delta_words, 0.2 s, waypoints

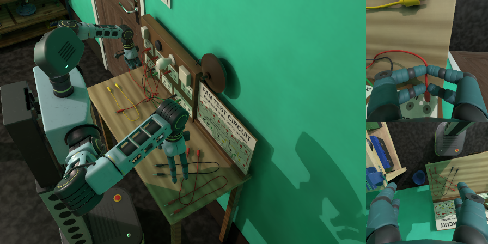R -15 945 620, 0 100 0, -37 0 93, 112, tips 19 -66 131, 19 66 131, -19 66 131, -19 -66 131. L -244 1334 1476, 12 98 -12, -52 17 84, 0, tips 19 6 111, 19 -7 110, -19 -9 109, -19 8 109. Base. Camera 1382, 1 77 63, 100 -2 0

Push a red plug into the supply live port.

R right 0 L right 6 up 2 away 6 cw 3t500496497i500506496m500503498r500498498
